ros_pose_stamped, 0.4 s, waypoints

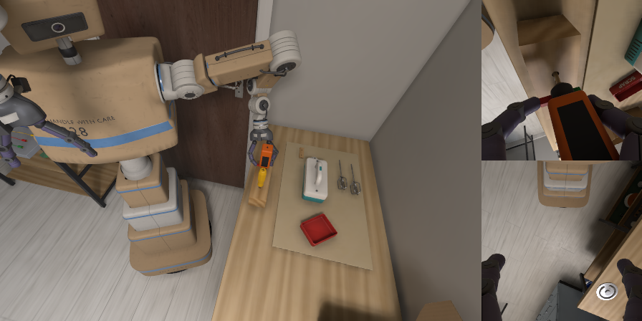R 284 -12 471, 0 0 -100, 0 100 0, 126, tips 0 -74 146, 0 74 147. L 131 531 122, 56 0 -83, 41 87 27, 49, tips 0 34 146, 0 -32 146. Base. Camera 650 305 838, -60 15 -78, 21 98 3
right_pose: {position: {x: 0.2838, y: -0.0117, z: 0.4711}, orientation: {x: 0.000, y: 1.000, z: 0.000, w: 0.002}}
right_gripper: {position: 0.1261}
right_thumb: {thumb_x: 0.0000, thumb_y: -0.0744, thumb_z: 0.1461}
right_index: {index_x: 0.0000, index_y: 0.0736, index_z: 0.1467}
left_pose: {position: {x: 0.1310, y: 0.5310, z: 0.1224}, orientation: {x: 0.243, y: 0.926, z: 0.075, w: 0.280}}
left_gripper: {position: 0.0495}
left_thumb: {thumb_x: 0.0000, thumb_y: 0.0342, thumb_z: 0.1456}
left_index: {index_x: 0.0000, index_y: -0.0319, index_z: 0.1462}
base: {forward: 0.0000, left: 0.0000, turn_left: 0.000}

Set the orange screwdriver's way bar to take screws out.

right_pose: {position: {x: 0.2843, y: -0.0114, z: 0.4710}, orientation: {x: -0.001, y: 1.000, z: 0.000, w: 0.002}}
left_pose: {position: {x: 0.1323, y: 0.5331, z: 0.1224}, orientation: {x: 0.243, y: 0.925, z: 0.075, w: 0.280}}
left_gripper: {position: 0.0236}
left_thumb: {thumb_x: 0.0000, thumb_y: 0.0185, thumb_z: 0.1430}
left_index: {index_x: 0.0000, index_y: -0.0122, index_z: 0.1418}
base: {forward: 0.0000, left: -0.0001, turn_left: 0.000}
